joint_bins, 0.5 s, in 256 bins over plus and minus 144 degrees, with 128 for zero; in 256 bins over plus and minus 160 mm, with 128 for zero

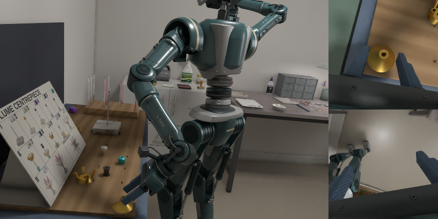R joints 17 124 -4 99 125 -98 5, 313 -475 502, 0 0 -100, 0 -100 0, 110. L joints -37 61 -117 61 135 91 44, -219 637 57, 45 54 -71, 77 -64 0, 48. Torso joints 488. Base. Camera -784 1070 548, 69 -66 -30, -66 -74 11

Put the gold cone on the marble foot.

128 128 128 128 128 128 128 255 128 128 128 127 128 127 128 112 128 128 128 128
